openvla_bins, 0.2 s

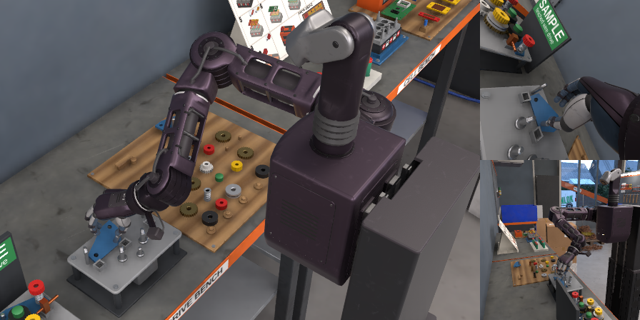R -259 137 1310, -21 57 79, -97 -20 -12, 26, tips 12 20 104, 20 59 106, 5 58 105, -8 33 55, -18 33 50. Base. Camera 1990, 3 -75 -67

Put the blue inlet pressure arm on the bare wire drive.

135 128 128 138 108 123 83 128 128 128 128 128 128 128 128 128 128 128 128 128 128 128 128 128 128
